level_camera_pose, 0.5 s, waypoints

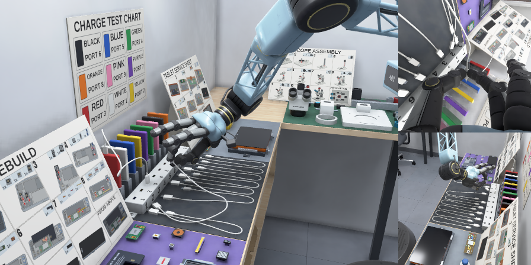R -63 456 981, -73 51 -45, -31 -84 -45, 0, tips 0 -8 174, 30 100 174, 0 15 177, -30 98 175. Base. Camera 574, 0 36 93, 100 -1 0
R484614495427551455469416455000t500500500i500500500m500500500r500500500 B500500500

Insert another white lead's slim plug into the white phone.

R482606492422547460452413492000t500520490i500499500m500464479
